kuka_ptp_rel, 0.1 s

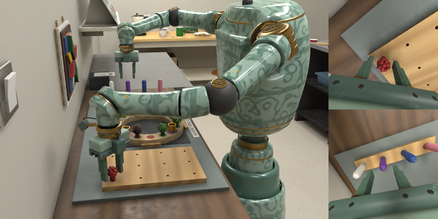R joints 105 61 -106 94 -116 95 99, 503 -374 136, 0 0 -100, -100 8 0, 48. L joints 73 41 -67 63 104 -105 6, 587 356 55, 0 0 -100, -73 -69 0, 48. Torso joints 308. Base. Camera 564 1165 557, -14 -92 -36, -99 16 0

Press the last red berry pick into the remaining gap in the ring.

R: PTP_REL {A1 -0.02, A2 -0.03, A3 0.00, A4 -0.05, A5 0.01, A6 -0.01, A7 -0.02}
L: PTP_REL {A1 0.01, A2 -0.04, A3 -0.01, A4 -0.07, A5 -0.01, A6 0.01, A7 -0.03}
